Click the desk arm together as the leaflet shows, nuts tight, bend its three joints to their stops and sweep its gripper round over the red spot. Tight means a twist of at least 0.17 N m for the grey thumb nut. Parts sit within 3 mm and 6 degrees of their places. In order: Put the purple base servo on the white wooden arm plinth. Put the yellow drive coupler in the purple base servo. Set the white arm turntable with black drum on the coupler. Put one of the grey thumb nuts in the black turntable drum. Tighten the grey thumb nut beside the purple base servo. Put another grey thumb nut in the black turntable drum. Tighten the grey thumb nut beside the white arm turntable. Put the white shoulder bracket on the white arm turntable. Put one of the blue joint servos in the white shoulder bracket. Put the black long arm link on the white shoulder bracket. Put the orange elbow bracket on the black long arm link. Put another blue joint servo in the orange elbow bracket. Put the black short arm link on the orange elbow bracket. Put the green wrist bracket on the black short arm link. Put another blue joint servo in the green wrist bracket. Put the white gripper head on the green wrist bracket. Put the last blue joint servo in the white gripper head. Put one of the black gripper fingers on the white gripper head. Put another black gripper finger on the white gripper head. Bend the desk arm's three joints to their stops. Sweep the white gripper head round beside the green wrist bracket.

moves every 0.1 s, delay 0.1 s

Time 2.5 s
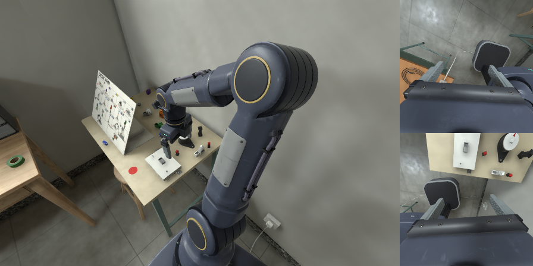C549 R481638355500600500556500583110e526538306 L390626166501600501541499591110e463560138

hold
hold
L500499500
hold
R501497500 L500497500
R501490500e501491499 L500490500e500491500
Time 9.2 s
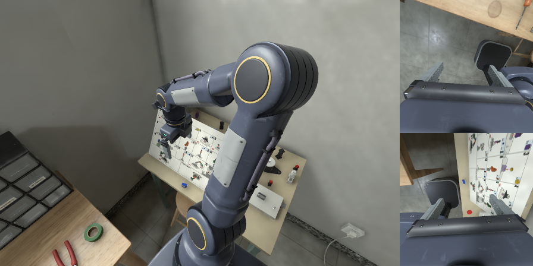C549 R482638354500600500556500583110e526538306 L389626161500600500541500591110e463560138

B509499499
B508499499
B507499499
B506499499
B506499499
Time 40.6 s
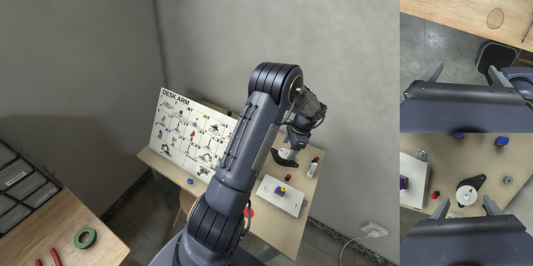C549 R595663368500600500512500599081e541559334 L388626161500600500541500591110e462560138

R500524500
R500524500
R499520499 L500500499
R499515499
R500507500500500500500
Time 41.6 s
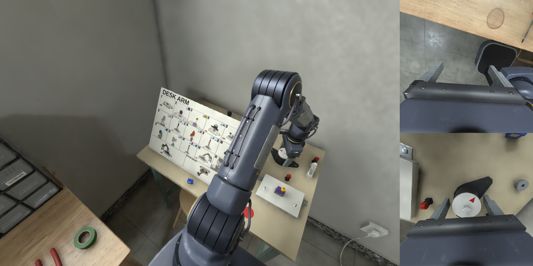C549 R596677368500600500512500599080e545566338 L389626161500600500541500591110e462560138

R499499499500500500460
R500499500500500500460
R500500500500500500490
R500500500500500500490
R500500500500500500490
hold
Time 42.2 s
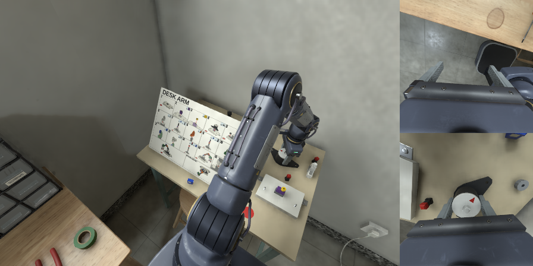C549 R596677368500600500512500599058e545566338 L389626161500600500541500591110e462560138

hold
R499499499
hold
hold
R500500500
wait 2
R498483497500504500500
R497467492500510500500
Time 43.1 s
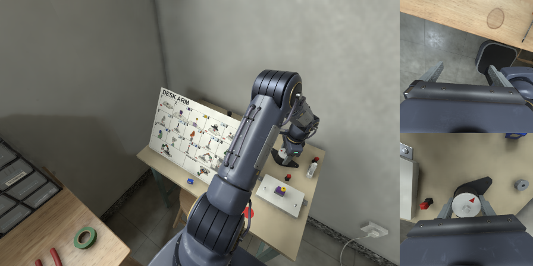C549 R596677367500600500512500599058e545566338 L389626161500600500541500591110e462560138

R495466485500522500500
R492477480499534500500
R492484479499540500500
R492488480500540500500
R492491480500540500500
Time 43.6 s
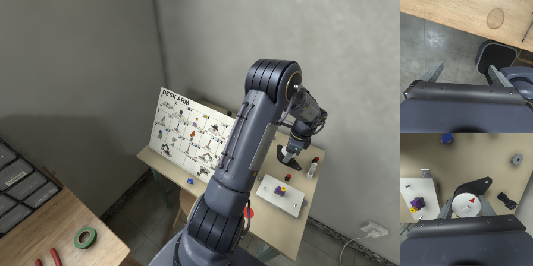C549 R593663360500600500556500583058e538556332 L389626161500600500541500591110e462560138

R493492481500540501500
R493493482500541501500
R493493483500541500500
R494494483499541500500
R494494482500540500500
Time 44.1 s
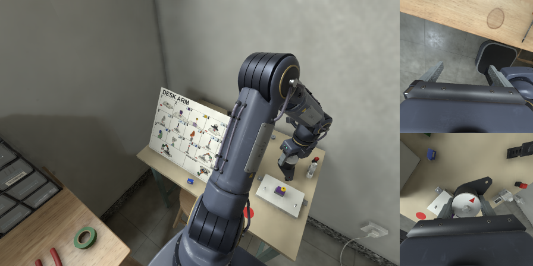C549 R589659350500600500598500522058e533550327 L389626161500600500541500591110e462560138

R493494483500540500500
R493494482500541500500
R493494482500540501500
R493494481500541501500
R493494480499541500500
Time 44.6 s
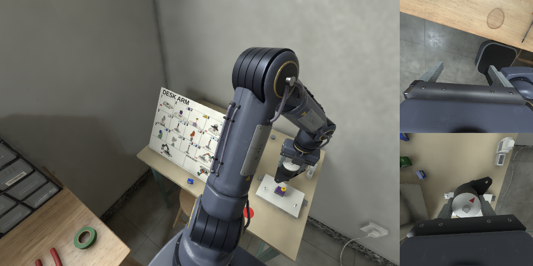C549 R585656340500600500586500449058e529546322 L389626161500600500541500591110e462560138

R493495479499540500500
R491495477500541500500
R490497475500539500500
R492504478500531500500
R494511485500520500500
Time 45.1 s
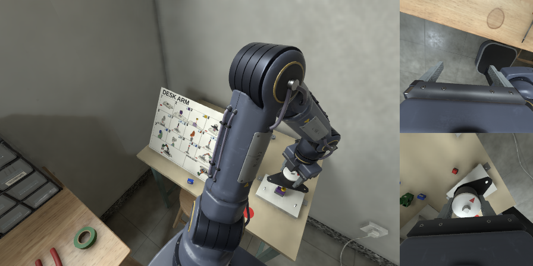C549 R581654328500600500528500404058e526541313 L389626161500600500541500591110e462560138

R497509493499510500500
R499503497
hold
hold
R500510501501500500500
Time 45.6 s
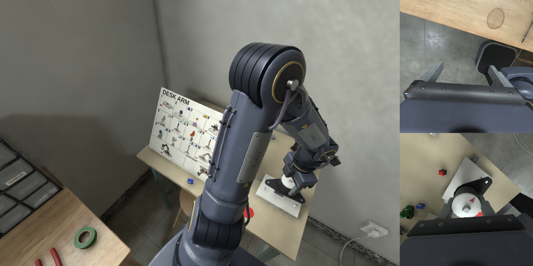C549 R579657324500600499510499400058e527542314 L389626161500600500541500591110e462560138

R500519502
R500521501
R500518500e505512520
R499512500e503509514
R500507500
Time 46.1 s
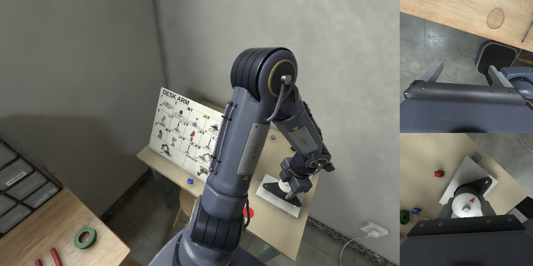C549 R579666324500600500509500400058e529547324 L389626161500600500541500591110e462560138

R500504500
R500503500
R500503500
R500503500
hold
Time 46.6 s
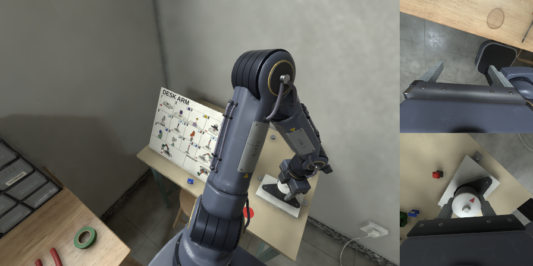C549 R580668324500600500509500400058e530549327 L389626161500600500541500591110e462560138

hold
hold
R500503500
R500506500
R500507500
R500506500
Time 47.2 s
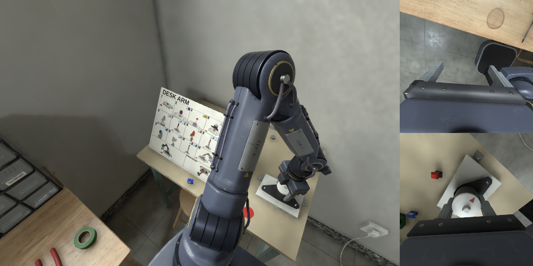C549 R579670324500600500510500400058e531550328 L389626161500600500541500591110e462560138

R500504500
hold
R500501500501500500500
hold
hold
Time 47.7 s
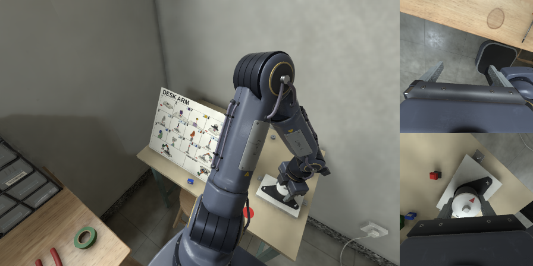C549 R580672324500600500509500400058e532551329 L389626161500600500541500591110e463560138

R500501500500500500510
R500501500500500500508
hold
hold
hold
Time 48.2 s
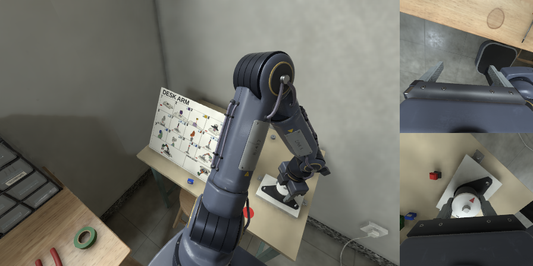C549 R580672324500600500509500400068e532551329 L389626161500600500541500591110e462560138

hold
hold
hold
R501481501
R505463502
R522463504501496500500
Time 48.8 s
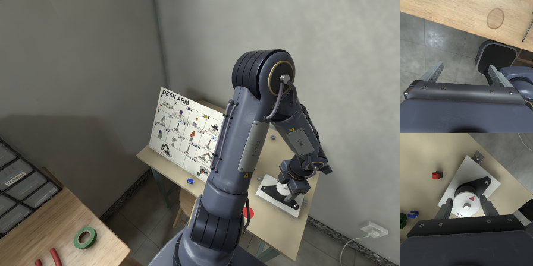C549 R580666325500600500509500400066e530550327 L389625161500600500541500591110e462560137

R540476508500492500480 L500500500
R552489513499489500500
R553499518500486500500
R545504526500484500500
R536505536500483500500
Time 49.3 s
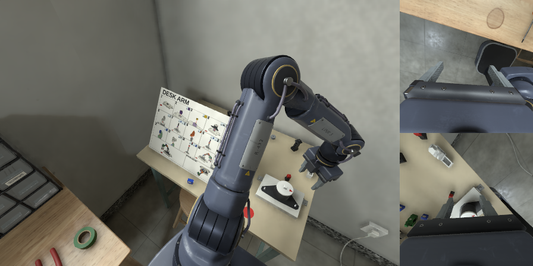C549 R603658331500600500528500404055e536555331 L389625161500600500541500591110e462560138

R518506548500481500500
R502506553501481499500
R490505555501480499500
R485505555500480499500
R482506556500480500500
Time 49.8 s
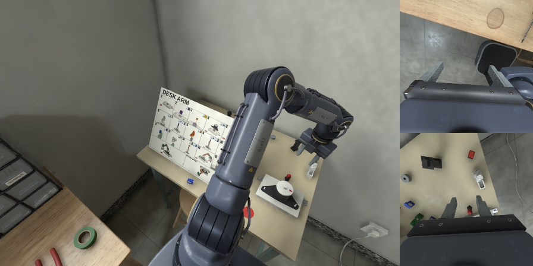C549 R607661358500600500560500420046e541565340 L389626161500600500541500591110e462560138

R482506554500481500500
R482506554500482500500
R482506552501484500500
R483507550501486500500
R484510548500488500500
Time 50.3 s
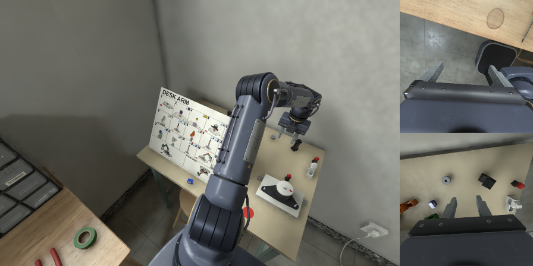C549 R598665387499600500583500444046e538573348 L389626161500600500541500591110e462560138

R488516534500492500500
R493520518501496500500
R497514507
R500504501
hold
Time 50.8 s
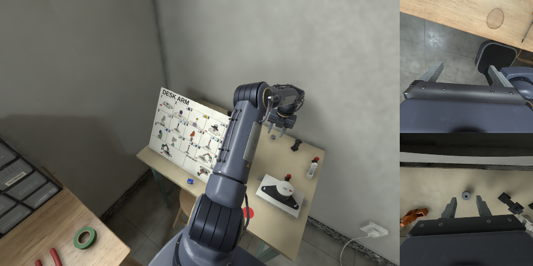C549 R594673400499600500588500453046e539584354 L389625161500600500541500591110e462560137

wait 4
R500498499
hold
hold
hold
R499509500e498507504
